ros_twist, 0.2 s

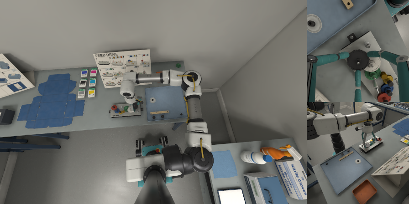R 447 98 866, 0 0 -100, -41 91 0, 51, tips 0 -31 199, 28 16 199, -28 16 199. Base. Camera 108 -11 1789, 36 -4 -93, -12 -99 0

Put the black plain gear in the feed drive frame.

twist: {linear: {x: 0.001, y: 0.000, z: -0.025}, angular: {x: 0.00, y: 0.00, z: 0.00}}
gripper: {position: 0.036}
thumb: {thumb_x: 0.000, thumb_y: 0.000, thumb_z: 0.000}
index: {index_x: 0.000, index_y: 0.000, index_z: 0.000}
middle: {middle_x: 0.000, middle_y: 0.000, middle_z: 0.000}
cmd_vel: {linear: {x: 0.000, y: 0.000}, angular: {z: 0.00}}
